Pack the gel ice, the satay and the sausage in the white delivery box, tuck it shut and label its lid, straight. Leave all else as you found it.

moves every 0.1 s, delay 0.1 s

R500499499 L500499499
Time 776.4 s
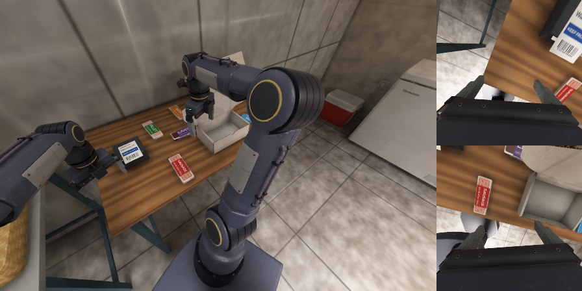C548 R484605370500600500554500584110e526535305 L404626319500600500554500584110e424550245 E443548

R500502499 L500502499
R500509498e500509501 L501509499e500510501
R501517498e500518500 L501518498e500518500
R501522498e500523500 L501523498e500523500
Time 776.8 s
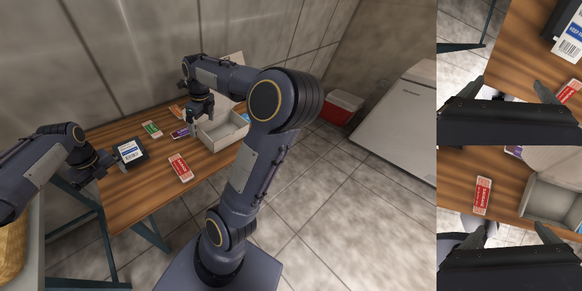C548 R484606370500600500554500584110e526534305 L404627319500600500554500584110e424549245 E443548

R500521499e499522500 L500521499e500523500
R500516499e500520500 L500516499e500520500
Re500512500
hold
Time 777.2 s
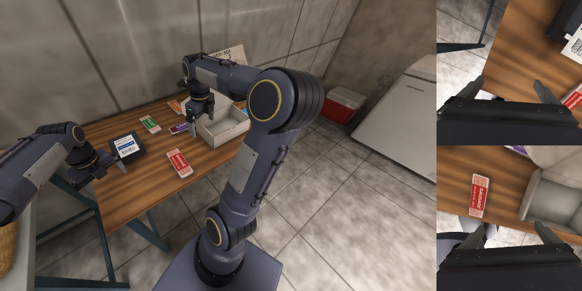C548 R484605371500600500554500584110e526534305 L404627318500600500554500584110e424549245 E443548

hold
hold
hold
L490498491
L478497483
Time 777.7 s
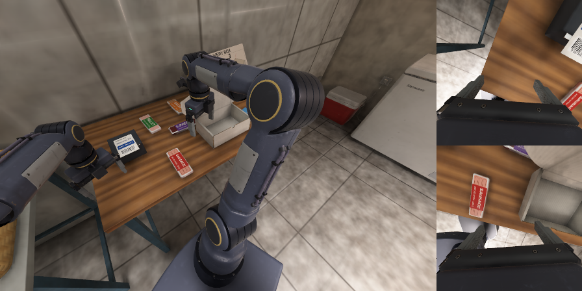C548 R484605371500600500554500584110e526535305 L404626319500600500554500584110e424550245 E443548

L465494474
L458493469
L456492466
L455493466
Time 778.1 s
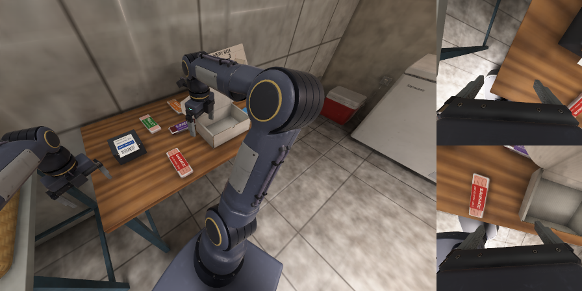C548 R484605371500600500554500584110e526535305 L392624310500600500554500584110e420548238 E443548

L455493466
L456493467
L455493466
L455492466
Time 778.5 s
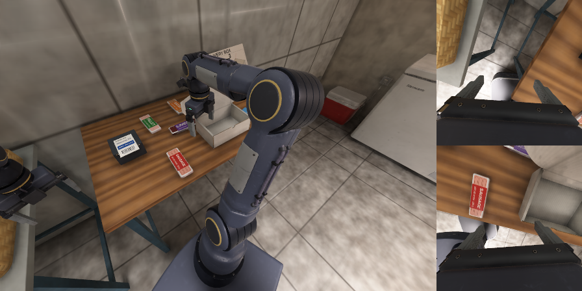C548 R484605371500600500554500584110e526535305 L373622296500600500554500584110e413548230 E443548

L455493466
L456493467
L455493466
L455493467
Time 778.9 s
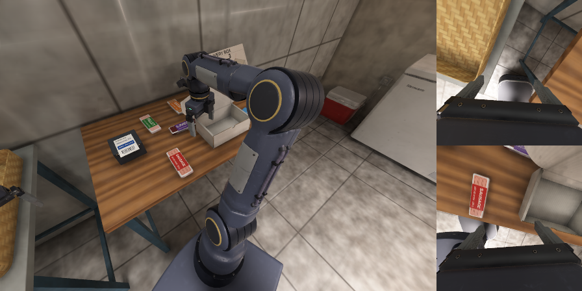C548 R484605371500600500554500584110e526535305 L355619283500600500554500584110e407550225 E443548

L456493468
L458493468
L466494473
L474496479
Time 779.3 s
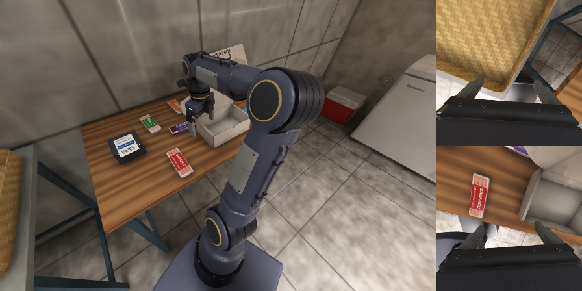C548 R484605371500600500554500584110e526535305 L337616270500600500554500584110e399555222 E443548

L486498489
hold
R501500499
hold
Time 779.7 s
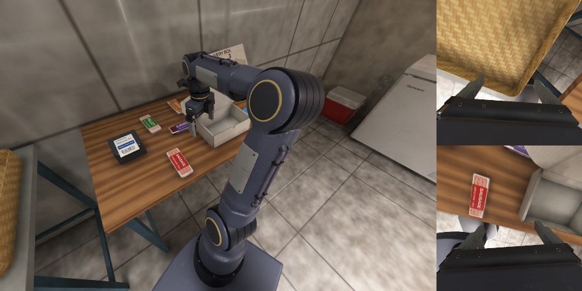C548 R484605371500600500554500584110e526535305 L329615265500600500554500584110e395559222 E443548

L501499499
hold
L501498499
hold
hold
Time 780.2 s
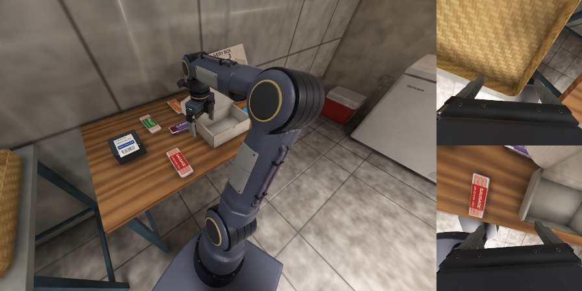C548 R484605371500600500554500584110e526535305 L330615265500600500554500584110e395558222 E443548

L501499499
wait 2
B501498498
B504492491
B508483481
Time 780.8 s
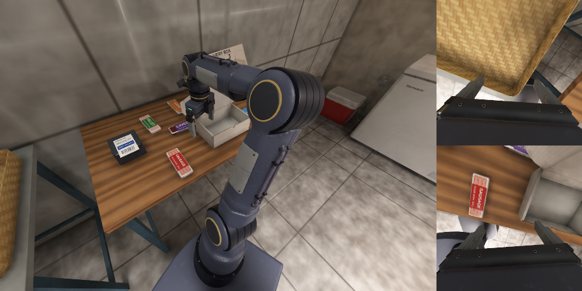C548 R484605371500600500554500584110e526535305 L330615265500600500554500584110e395558221 E443548

B513473470
B517463460
B520454451
B522448444
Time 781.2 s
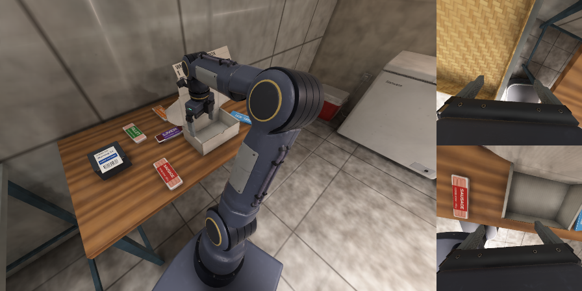C548 R484605371500600500554500584110e525535304 L330615265500600500554500584110e395558218 E443548

B524443437
B525439433
B527435429
B528432426
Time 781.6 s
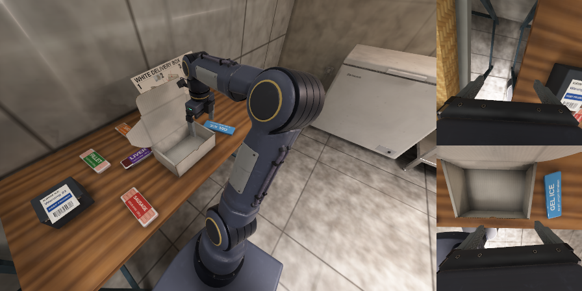C548 R485605371500600500554500584110e524535303 L330615265500600500554500584110e396558216 E443548

B528432427
B526436431
B525439434
B524442436
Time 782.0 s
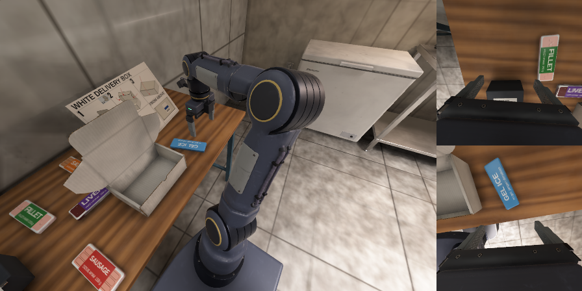C548 R485605371500600500554500584110e524535302 L330615264500600500554500584110e396558215 E443548

B522450445
B520456451
B516465461
B512474471
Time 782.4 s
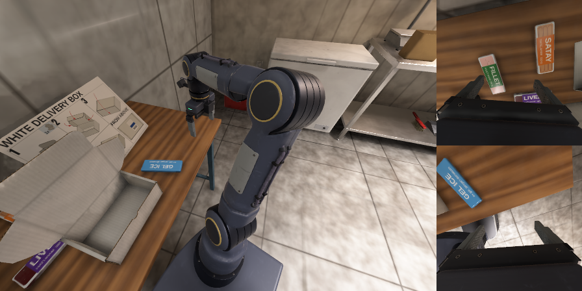C548 R484605370500600499554501584110e525535303 L330615264500600500554500584110e395558217 E443548

B507484482
B503493492
hold
hold
